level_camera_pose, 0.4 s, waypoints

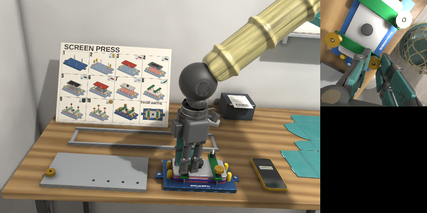R 99 448 558, 0 100 0, 28 0 -96, 21. Base. Camera 533, 3 46 89, 100 -7 0
R525612389500600500528500404021 B500500500

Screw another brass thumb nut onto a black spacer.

R525612390500600500523500403015 B500500501
